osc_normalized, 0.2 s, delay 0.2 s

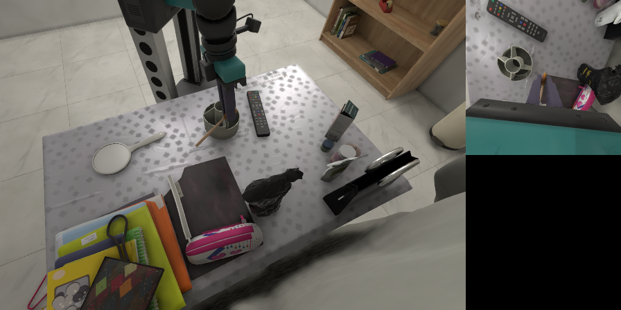R 372 -602 168, 14 -5 -99, 72 -68 14, 13. Camera 505 -976 608, -15 50 -85, 94 34 3

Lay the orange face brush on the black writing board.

[0.023, -0.131, -0.141, -0.138, 0.129, 0.135, 1.00]
